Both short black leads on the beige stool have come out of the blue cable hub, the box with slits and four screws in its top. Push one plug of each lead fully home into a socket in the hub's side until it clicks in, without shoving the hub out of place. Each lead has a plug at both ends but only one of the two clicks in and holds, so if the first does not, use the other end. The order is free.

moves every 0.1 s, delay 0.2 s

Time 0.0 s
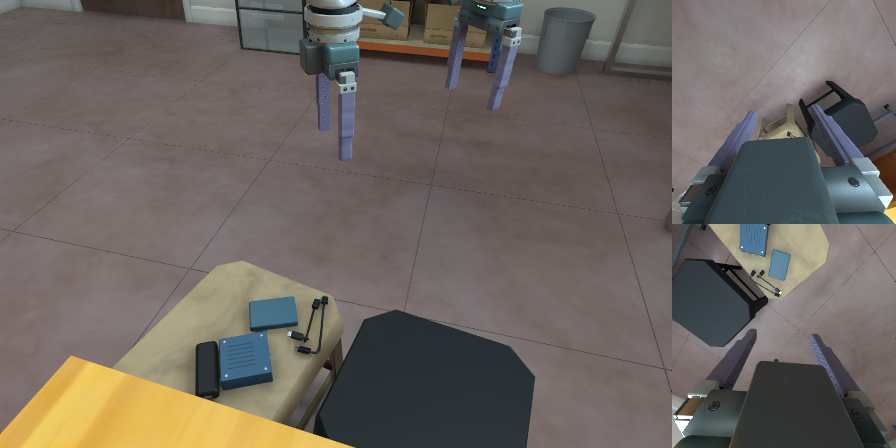C539 R498585401501600500467500594080e449524429 L553580431497600499557501418080e599516464

hold
R500504500499498496500 L499497499501496500500
R500509501497496491500 L497493498504489500500
R499514502495493485500 L494488496507481501500
R499518503493490479500 L491483495509474501500
R498519504490490476500 L490481494510471501500
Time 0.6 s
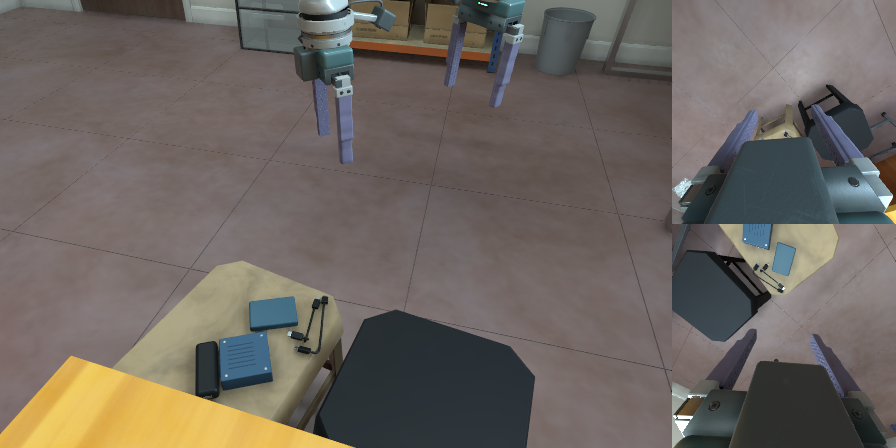C539 R498587402510600497464506593080e446523431 L552578430496600503565505424080e598516464

R496516505487491475500 L490480494510470500500
R494511506484494476500 L491480494510470500500
R493505508482498478500 L491479494511469501500
R491500507481502481500 L491481494510471501500e493489490
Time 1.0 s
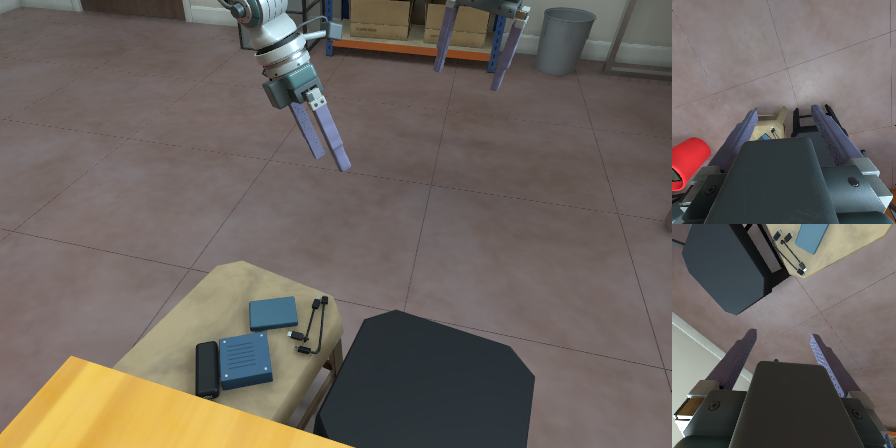C539 R497595404543589487458533584080e435515441 L548570428492599514590514459080e593514459

R489497506480505484500 L491482494509473500500e495488491
R486494504480506487500e498492493 L491483494509475500500e495489492
R484490507478508488500e500503509 L491482493509473501500e498488493
R483487509477510489500 L490481493510471501500e498488494
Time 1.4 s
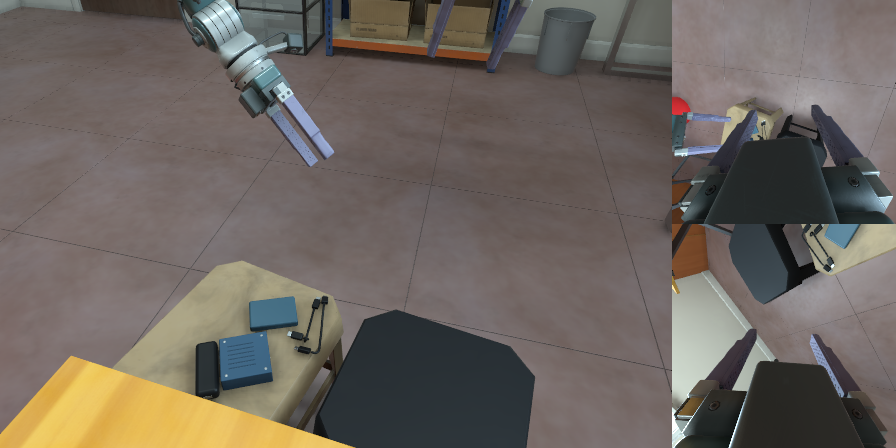C539 R492595407562569463472563572080e430507444 L544562425483596523598518500080e590510455

R482485513476513491500 L490480493510470501500
R480482513476515494500 L489479492511470501500
R478480513476516496500 L489479492511470501500
R477479513476517498500 L489479491510469500500
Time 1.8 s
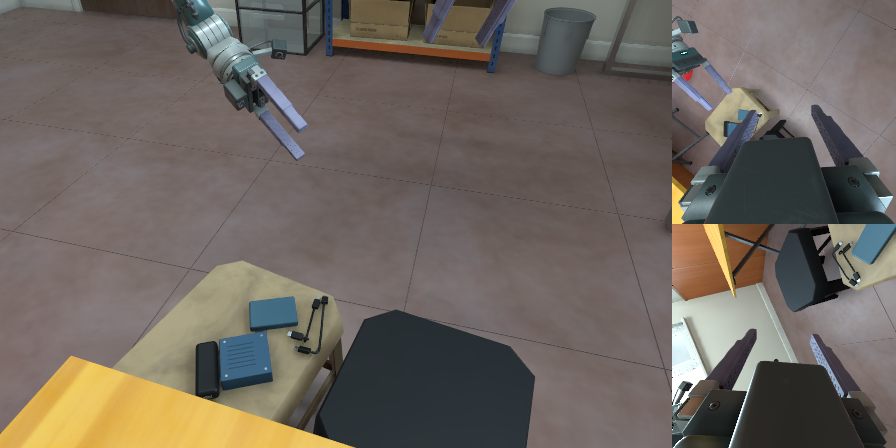C539 R485590411562543435492586550080e430510452 L540554422470592527589516543080e588506452

R477479514476517500500 L490480491510469500500
R479479514478517502500 L490481491510471501500
R482482512482515503500 L492484492509476501500
R486487510486511502500 L494488494506482501500
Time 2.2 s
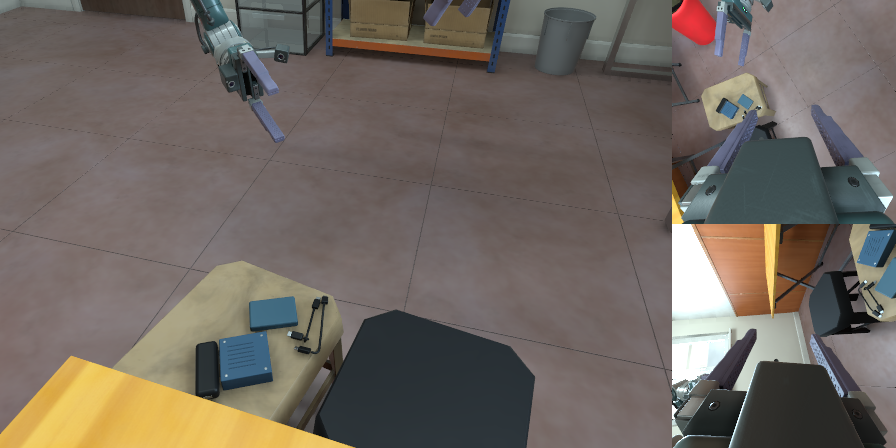C539 R475581417544516412501598518080e436516469 L535546419458587525561507579080e588503451

R491492506491507501500 L496493496504488500500
R496495503495503500500 L498496498502494500500
hold
R499500499500501500500 L499499500500499500500
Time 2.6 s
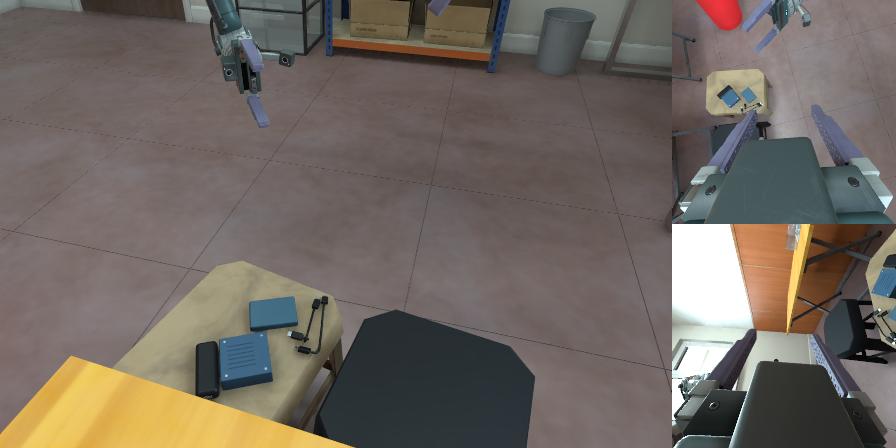C539 R470576421531501405500600501080e442521477 L533541416452585522541500591080e588502451

L500500500
R500500500
hold
hold
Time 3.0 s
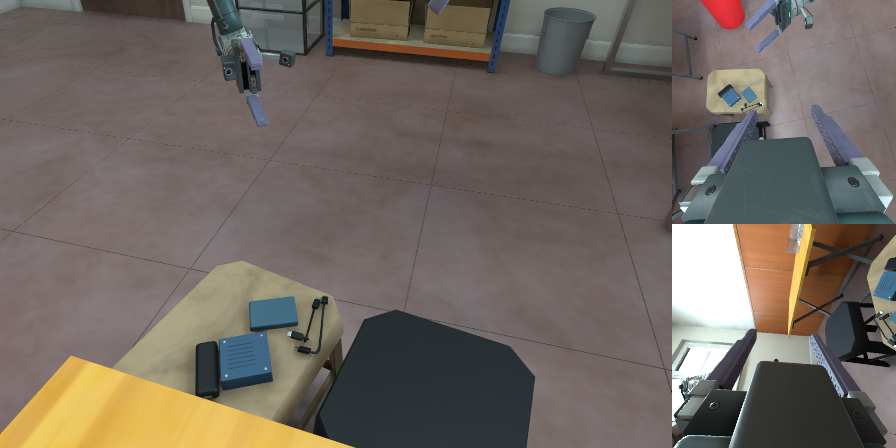C539 R470576421530500404500600500080e443521477 L533541416451585521540500592080e588502451

hold
R500501500 L500501500
R500504500e500504500 L500504500e499505500
R500507500e500508500 L500508500e499509500
R500511500e499511500 L500511500e499512500
R500514500e499514500 L500514500e500515500
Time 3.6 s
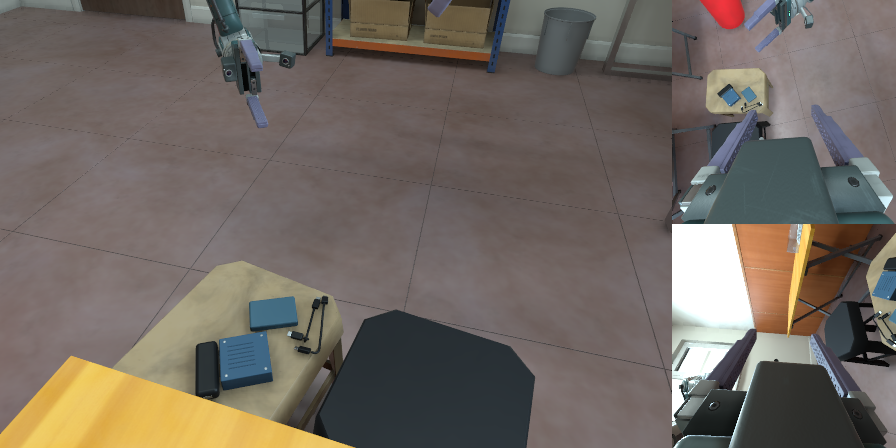C539 R470577421530500405500600500080e443522477 L533542416451585521540500592080e588503451

R500518500e499518500 L500517500e500518500
R500521500e500521500 L500520500e500521500
R500524500e502524500 L500524500e500523500
R500527500e504526499 L500527500e500524501
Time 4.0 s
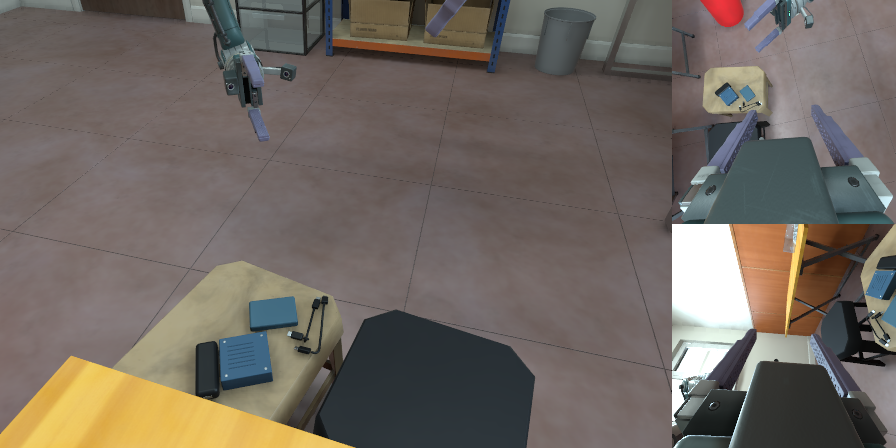C539 R470584421530500405500600500080e443528477 L533548416451585521540500592080e588509451

R500525500e503525499 L500526500e500523501
R500523500e502523499 L500524500e500523501
R500520500e500520500 L500520500e500520500
R500520500e500520500 L500519500e500520500
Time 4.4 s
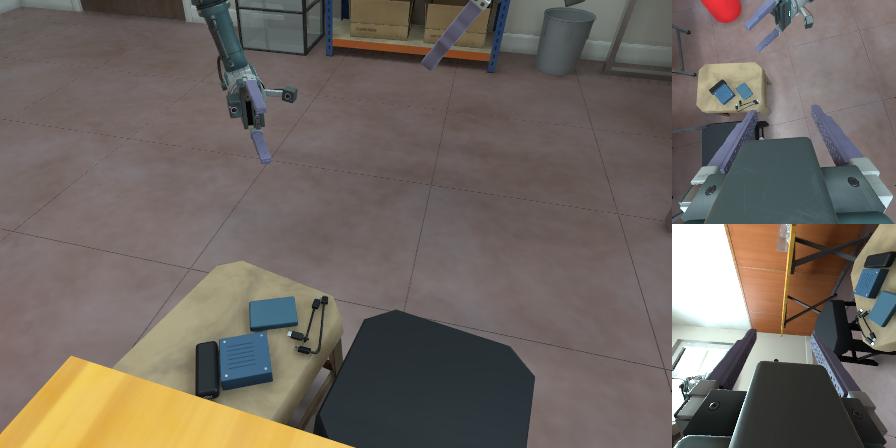C539 R470594421530500405500600500080e444538477 L533559416452585521540500592080e588519451

R500519500e499519500 L500518500e500519500
R500520500e500520500 L500520500e500520500
R500520500e500520500 L500520500e500520500
R500519500e500520500 L500520500e500520500
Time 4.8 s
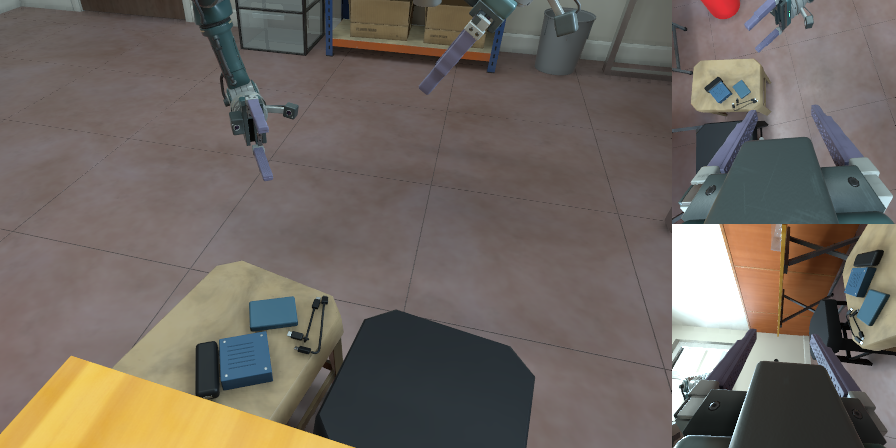C539 R470603421530500405500600500080e444547477 L533568416451585521540500592080e588528451

R500519500e499520500 L500519500e500519500
R500520500e499520500 L500519500e500520500
R500520500e499520501 L500520500e500520500
R500521500e501521500 L500522500e500521500
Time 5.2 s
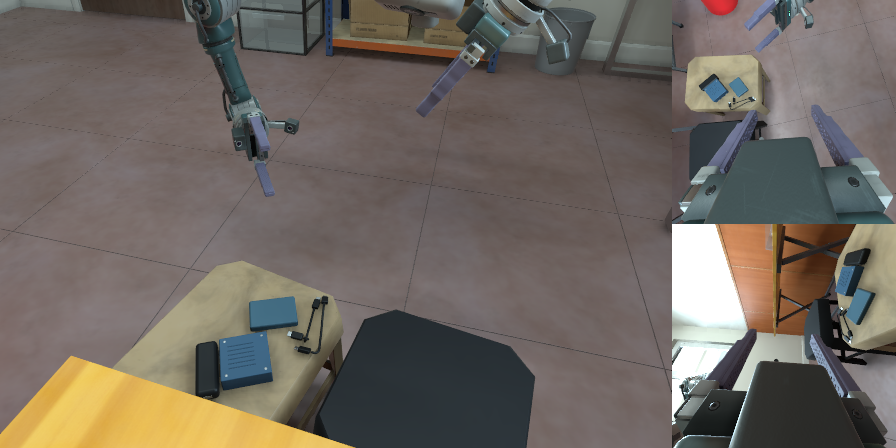C539 R470611421530500405500600500080e444555477 L533576416451585521540500592080e588536451

R500520500e500520500 L500520500e500520500
R500519500e499520500 L500519500e500520500
R499520500e499520500 L500519500e500520500
R499520500e500520500 L500520500e500520500
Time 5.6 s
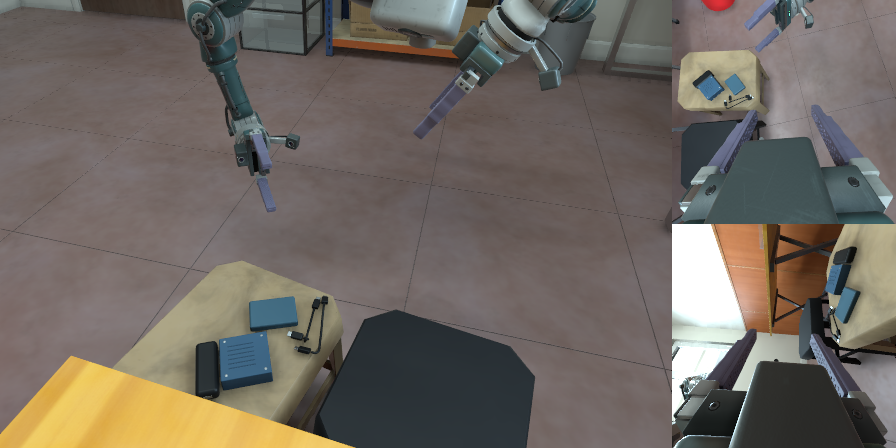C539 R470620421530500405500600500080e444564477 L533585416451585521540500592080e588545451

R500520500e500520500 L500520500e500520500
R501520500e500521500 L500520500e500520500
R501520500e500520500 L500520500e500520500
R500520500e500520500 L500520500e500520500
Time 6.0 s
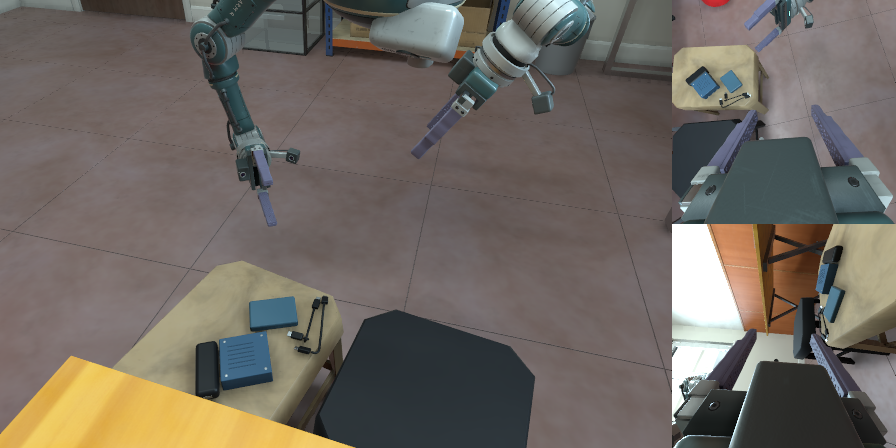C539 R470628421530500405500600500080e444572477 L533593416451585521540500592080e588553451

R500520500e500520501 L500520500e500520500
R500521500e500521500 L500521500e500520500
R500520500e499521500 L500520500e500520500
R500520500e500521500 L500520500e500521500
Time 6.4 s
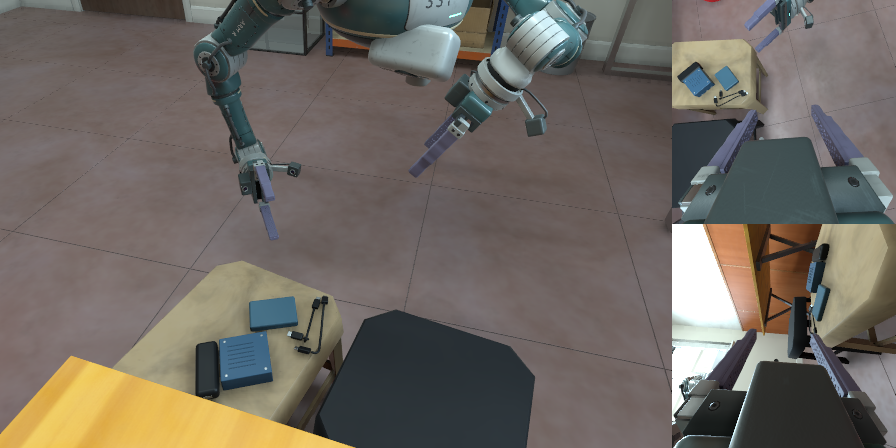C539 R470637421530500405500600500080e444580477 L533601416451585521540500592080e588561451

R499521500e501521500 L500521500e500521500
R500520500e500520500 L500520500e500520500
R500520500e500521500 L500520500e500520500
R500520500e500520500 L500520500e500520500
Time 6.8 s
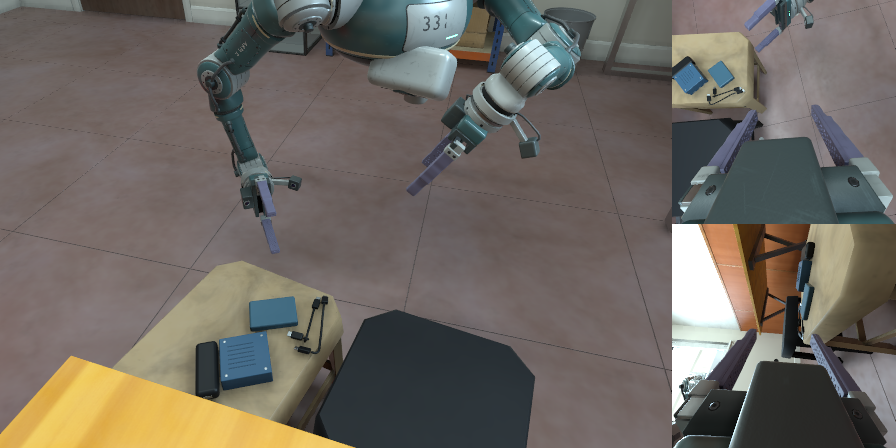C539 R470645421530500405500600500080e444589477 L533610416451585521540500592080e588570451

R500520500e500520500 L500520500e500520500
R500519500e499520500 L500519500e500520500
R500520500e499520500 L500519500e500520500
R500521500e500521500 L500520500e500520500
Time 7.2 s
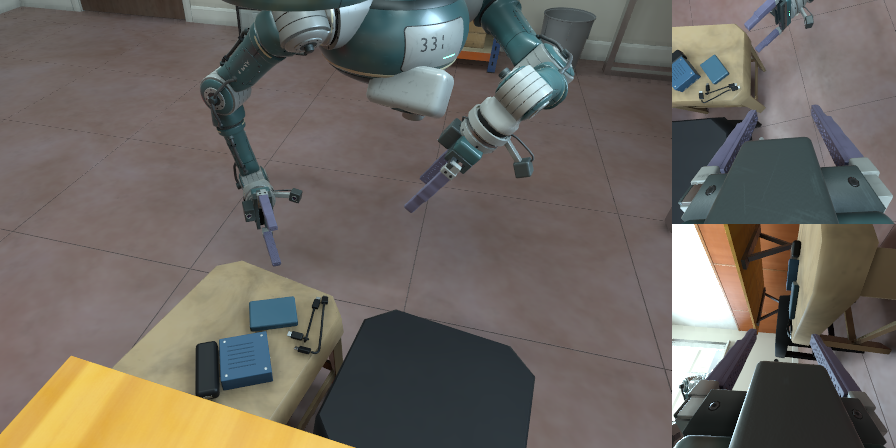C539 R470654421530500405500600500080e444597477 L533619416451585521540500592080e588579451

R500521500e500521500 L500521500e500520500
R500519500e499519501 L500520500e500520500
R500516500e496517501 L500516500e500519499
R500512500e496513501 L500512500e500515499
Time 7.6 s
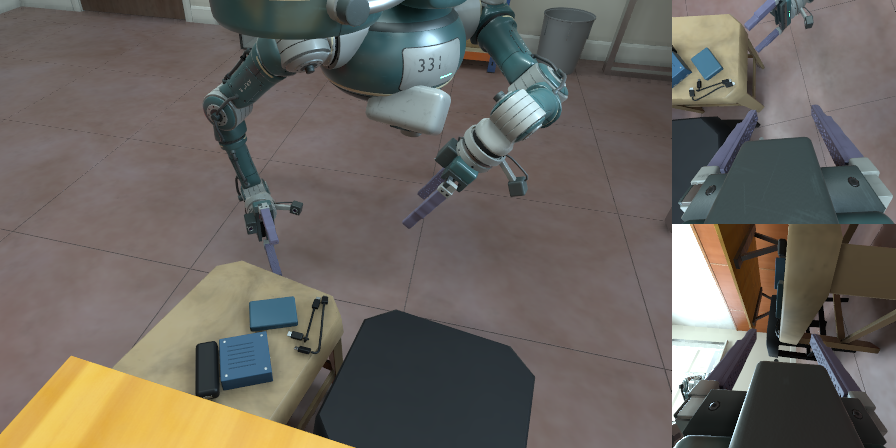C539 R470662421530500405500600500080e444606477 L533627416452585521540500592080e588587451

R500509500e498509501 L500509500e500510499
R500505500e500505500 L500505500
hold
L500501500
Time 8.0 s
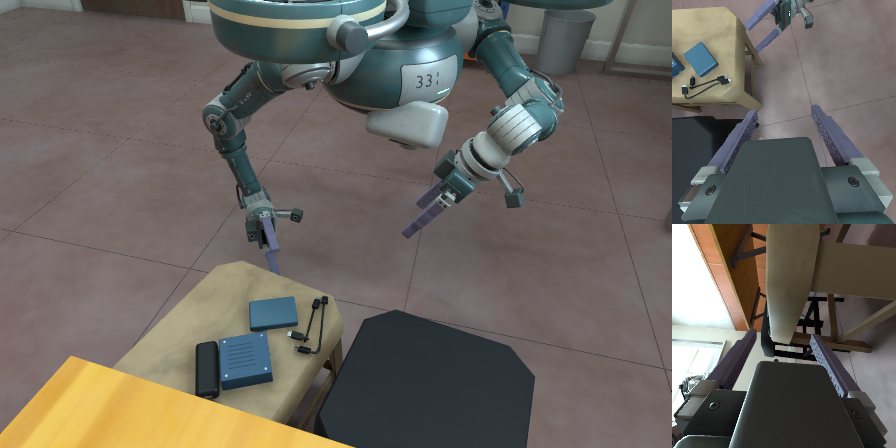C539 R470667421530500405500600500080e442612477 L533632416451585521540500592080e588593451

hold
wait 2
R502500494
R504499488
R506498481
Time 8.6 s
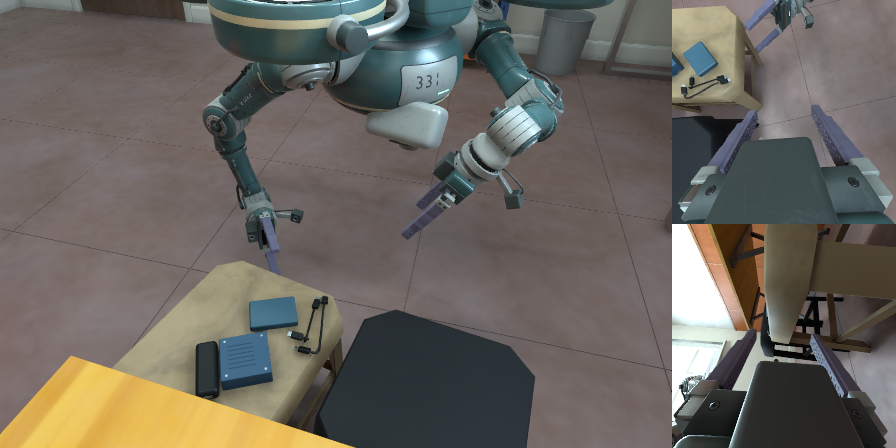C539 R470667421530500405500600500080e442612477 L533632416451585521540500592080e588594451

R507498476
R508499473499499500500
R508499473
R508500474
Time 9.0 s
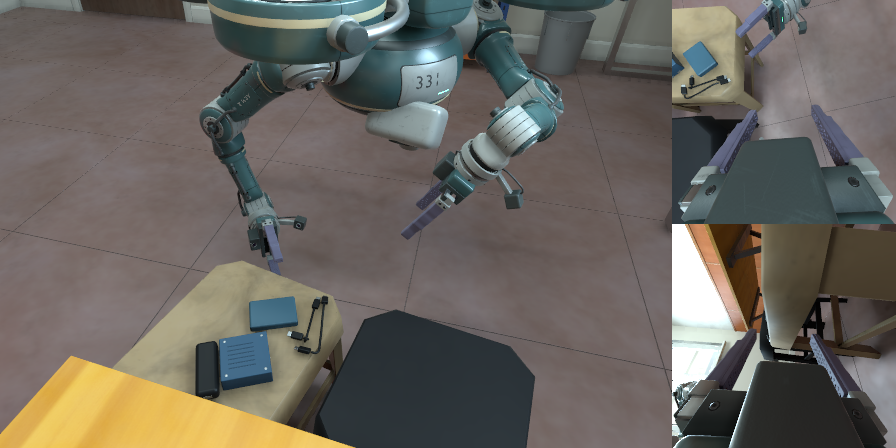C539 R473666413530500405500600500080e441612475 L533632416451585521540500592080e588594451

R508500475
R507500479
R505500484
R503500492
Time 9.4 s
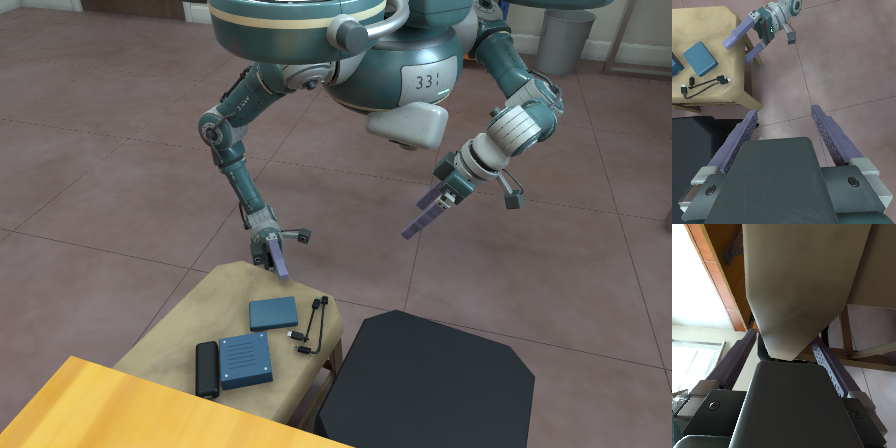C539 R476666402531499405500600499080e441614470 L533632416451585521540500592080e588594451

R501500498
hold
hold
R500500500500500500460
R500500500500500500460
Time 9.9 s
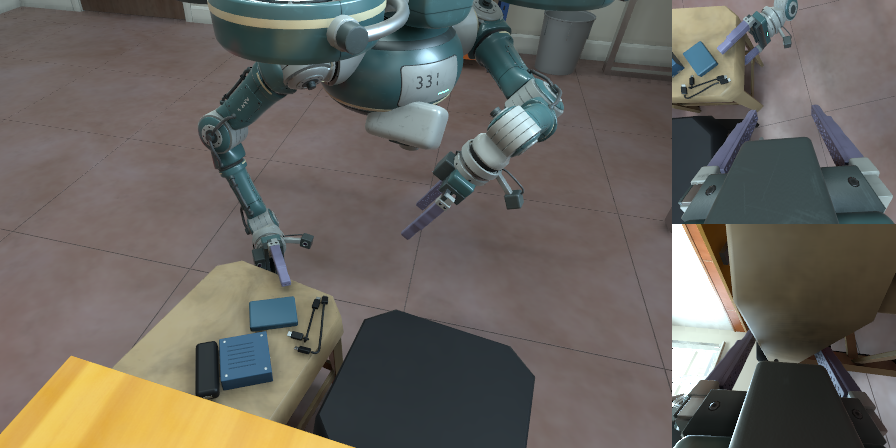C539 R477666399531499405500600500080e442615468 L533632416451585521540500592080e588594451

R500500500500500500460
R500501500500500500460
R500501500500500500460
R500500500500500500460
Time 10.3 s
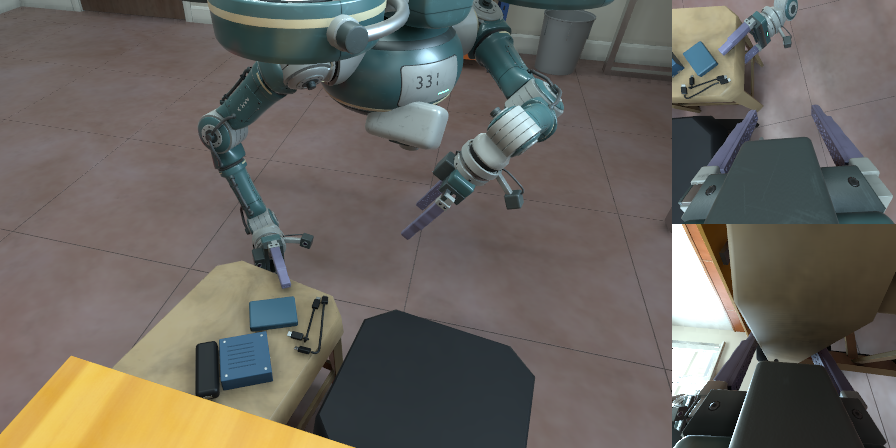C539 R477666399531500405500600500065e442615468 L533632416451585521540500592080e588594451

R500500500501500501460
R500501500500500500490
R500501500500500500490
R500501500500500500490
